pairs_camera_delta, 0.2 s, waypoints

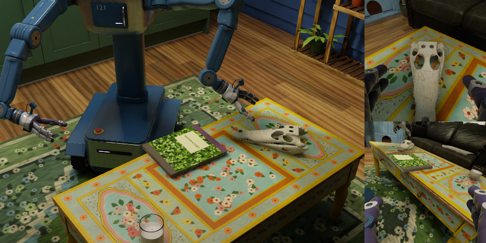R -495 36 1798, 94 33 3, -9 33 -94, 126, tips 0 -75 146, 12 74 147, -12 74 147. L 295 -52 1896, 82 55 19, -20 58 -79, 115, tips 0 67 145, 12 -66 147, -12 -66 147. Camera 1181, 1 -83 -56

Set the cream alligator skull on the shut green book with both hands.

R: position x=-1 y=+17 z=+12 rotation rx=+0.0 ry=+0.0 rz=+0.1 thumb thumb_x=+0 thumb_y=+0 thumb_z=+0 index index_x=+0 index_y=+0 index_z=+0 middle middle_x=+0 middle_y=+0 middle_z=+0 | L: position x=-1 y=+17 z=+11 rotation rx=+0.0 ry=+0.0 rz=+0.1 grip=+1 thumb thumb_x=+0 thumb_y=+0 thumb_z=+0 index index_x=+0 index_y=+0 index_z=+0 middle middle_x=+0 middle_y=+1 middle_z=-1
